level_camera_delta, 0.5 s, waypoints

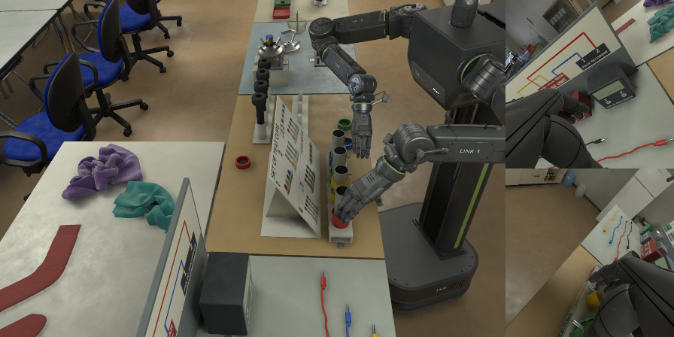R 296 970 1139, 0 100 -1, -9 -1 -100, 81, tips 12 -8 104, 18 87 105, 3 86 105, -11 87 102, -23 86 87. L 190 785 703, 0 100 0, 97 0 26, 81, tips 13 10 103, 18 -89 104, 3 -90 105, -11 -90 102, -24 -88 86. Base. Camera 1140, -5 67 74, 100 8 0

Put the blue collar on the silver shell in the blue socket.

R510592660501499499500t500500500i500500500m500501500r500500500l500500500 L500500500500500500500 B500500500
